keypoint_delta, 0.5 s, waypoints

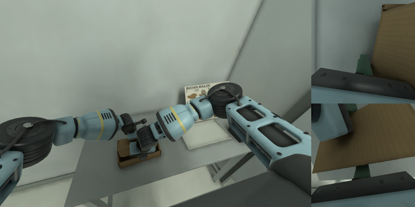R -86 547 272, -25 95 16, 95 21 24, 0. L -130 582 421, 8 94 34, 22 31 -92, 0. Base. Head -15 37. Camera 627, 0 61 79, 100 0 0

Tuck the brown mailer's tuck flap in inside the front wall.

R509490458494493523494493523 L506520479487478557486463559 B500500500 E500500
